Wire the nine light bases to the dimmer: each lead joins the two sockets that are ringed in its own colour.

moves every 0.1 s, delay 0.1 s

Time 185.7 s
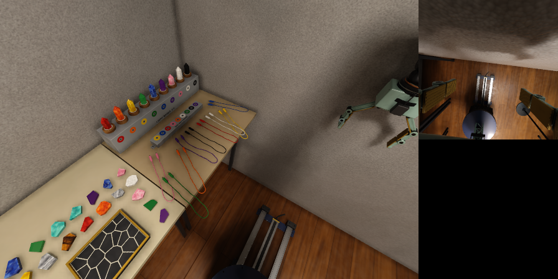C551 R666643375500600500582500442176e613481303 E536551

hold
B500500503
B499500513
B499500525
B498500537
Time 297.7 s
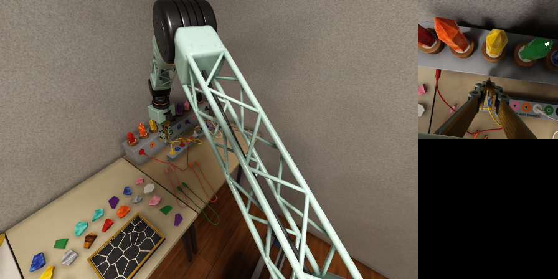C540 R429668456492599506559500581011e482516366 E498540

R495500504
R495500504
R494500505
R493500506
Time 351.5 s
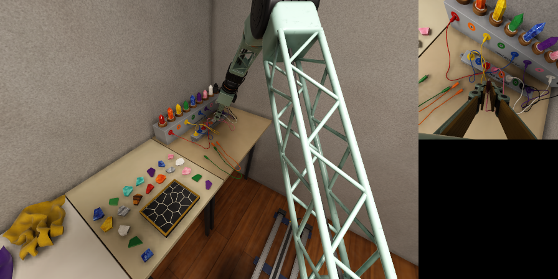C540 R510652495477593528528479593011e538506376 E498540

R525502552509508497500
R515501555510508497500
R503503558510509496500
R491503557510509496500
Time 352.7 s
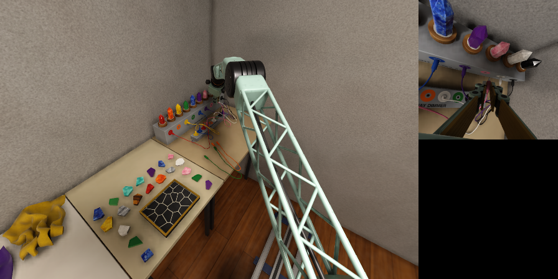C540 R510657560500583556551452572011e526556400 E498540

R495526504
R497517502
R498507500
R499503500
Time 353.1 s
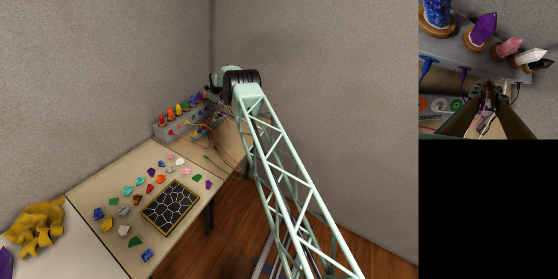C540 R508667562500581558551450570011e525563402 E498540

hold
hold
hold
R497500502500501500500
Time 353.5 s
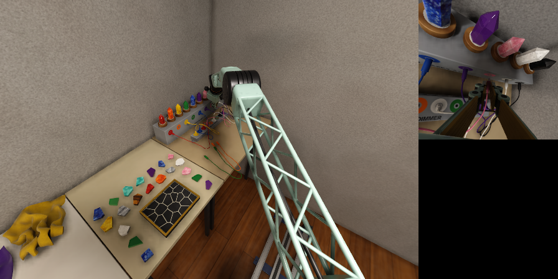C540 R508668562500582558551450570011e525564402 E498540

R494499504
R493500504
R494500504
R494500505
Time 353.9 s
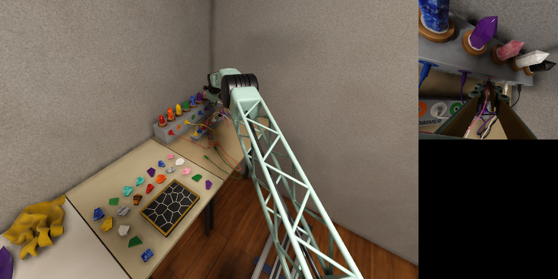C540 R505668564501582557551451570011e524567403 E498540

R494500505
R493500506
R492500507
R491501507
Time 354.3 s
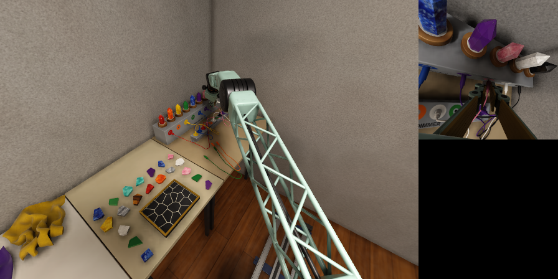C540 R504668565501583556551451571011e522571403 E498540

R491500507
R493500506
hold
hold
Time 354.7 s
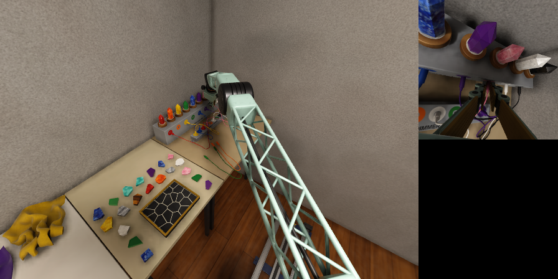C540 R503668566502582557551450570011e521575404 E498540

hold
R496499503
R499500500502499502511
hold
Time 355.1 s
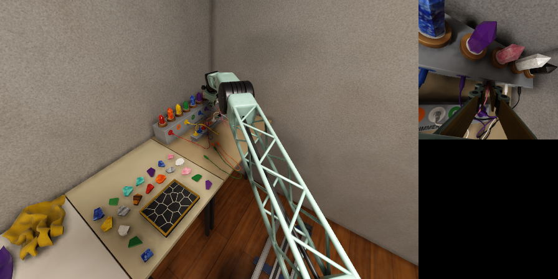C540 R503668565502582557551450570011e521574404 E498540

R498499500
hold
R499499500
R499495496
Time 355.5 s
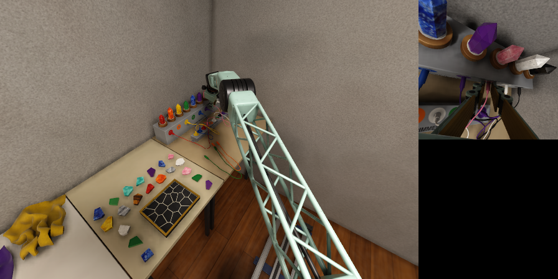C540 R503668565501582558552450570021e522572403 E498540

R500489492
R502479487500500501500
R503475485499502503500
R502479484497505507500
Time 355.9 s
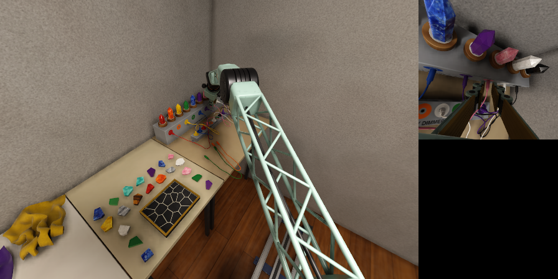C540 R504662561500581559552450569022e523561401 E498540

R501489484494507511500
R501496482492512518500
R502497479491518524500
R502498478489521528500
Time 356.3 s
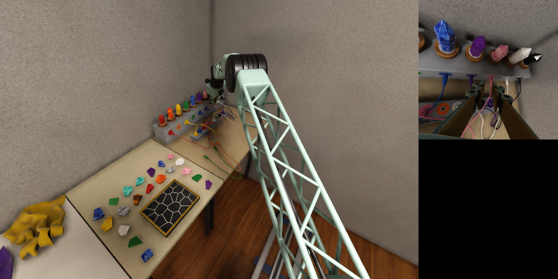C540 R504657554492584553572468562022e526549398 E498540

R502499479488521529500
R502500479488521529500
R502500479488522529500
R502500479487523529500
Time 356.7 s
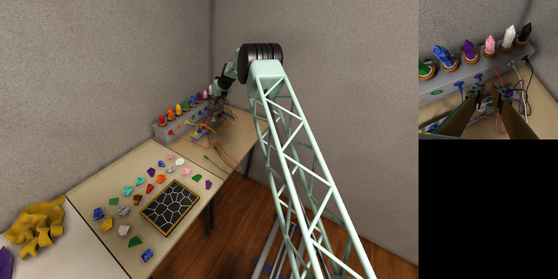C540 R505656544473584547593510535022e536541396 E498540

R502501479487523529500
R501501479486523528500
R501501479486523527500
R500501479485523527500
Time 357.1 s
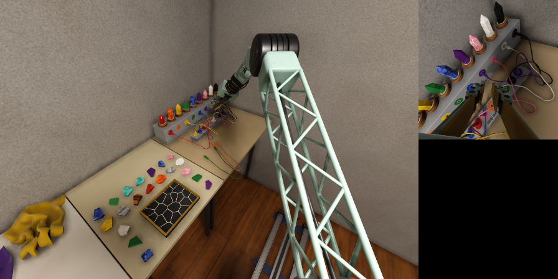C540 R506656535456578545586551495022e545535393 E498540

R501500478485523527500
R500502478485524526500
R499502478484524526500
R500501478484524525500
